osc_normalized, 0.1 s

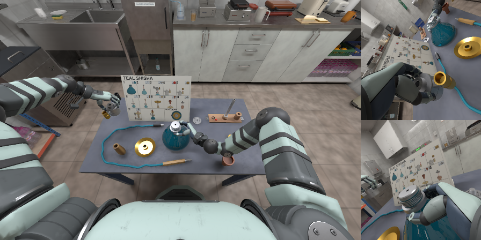R 459 25 845, 8 97 -23, 100 -9 0, 50, tips 14 9 104, 17 68 105, 4 76 105, -10 85 102. L 550 373 914, 0 0 -100, -39 92 0, 49, tips 14 -9 105, 17 -71 105, 2 -72 105, -11 -67 102. Base. Head 0 55. Camera 127 2 1406, 57 0 -82, 0 -100 0

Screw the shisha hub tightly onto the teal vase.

[0.000, 0.000, 0.000, 0.000, 0.000, 0.000, 0.13, 0.000, 0.000, 0.000, 0.000, 0.000, 0.000, 0.000, 0.000, 0.000, 0.000, 0.000, 0.000, -0.045, -0.084, 0.053, 0.000, -0.001, -0.114, 0.14, 0.000, 0.000, 0.000, 0.000, 0.000, 0.000, 0.000, 0.000, 0.000, 0.000, 0.000, 0.000, 0.000, 0.000, 0.000, 0.000, 0.000]
